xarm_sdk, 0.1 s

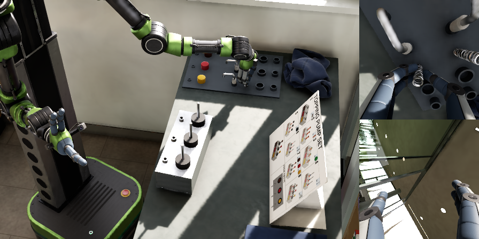R 491 -373 533, 68 -24 69, -65 24 72, 126, tips 0 -75 146, 12 74 147, -12 74 147. L 548 591 41, 0 0 -100, 12 99 0, 9, tips 0 15 145, 12 -11 147, -12 -11 147. Base. Camera 1275 -983 1551, -40 58 -71, 84 55 -3
right.set_servo_cartesian([490.6, -373.3, 532.8, 46.0, 0.3, 70.1])
right.set_gripper_position(850)
right.move_thumb(0.0, -74.9, 145.6)
right.move_index(11.5, 73.7, 146.7)
right.move_middle(-11.5, 73.7, 146.7)
left.set_servo_cartesian([547.7, 591.4, 41.0, 179.9, 0.0, 172.9])
left.set_gripper_position(59)
left.move_thumb(0.0, 14.8, 145.1)
left.move_index(11.5, -11.2, 146.6)
left.move_middle(-11.5, -11.1, 146.9)
base.move(0.0, 0.0, 0.0)

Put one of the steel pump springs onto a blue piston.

right.set_servo_cartesian([490.4, -373.3, 532.8, 46.0, 0.2, 70.1])
right.move_thumb(0.0, -74.8, 145.6)
right.move_index(11.5, 73.6, 146.8)
right.move_middle(-11.5, 73.6, 146.8)
left.set_servo_cartesian([547.7, 591.7, 48.3, 179.9, 0.0, 172.9])
left.set_gripper_position(0)
left.move_thumb(0.0, 7.9, 142.6)
left.move_index(11.5, -5.2, 144.6)
left.move_middle(-11.5, -5.6, 144.9)
